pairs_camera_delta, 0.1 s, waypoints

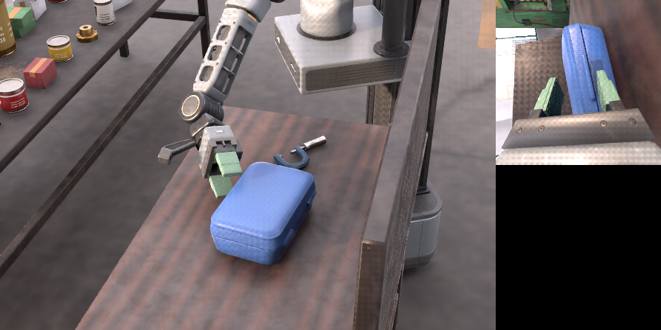R -39 31 1407, 30 74 -59, -21 66 72, 54. Camera 923, -4 -81 -59

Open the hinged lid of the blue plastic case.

position x=+0 y=-1 z=-1 rotation rx=+0.0 ry=+0.3 rz=+0.3
